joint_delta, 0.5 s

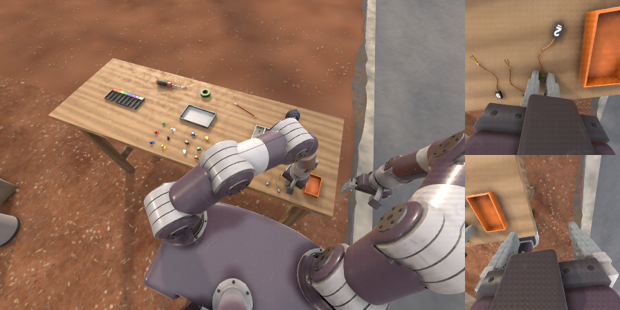R joints 24 28 39 90 0 24 -24, 404 -343 117, 0 0 -100, 0 -100 0, 94. L joints -41 61 22 72 0 26 20, 400 -105 12, -1 0 -100, -35 -94 0, 16. Torso joints 780. Camera 5 22 839, 47 18 -86, 36 -93 0

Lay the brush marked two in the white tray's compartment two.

R500502499498500502500500 L501504499497499501500494
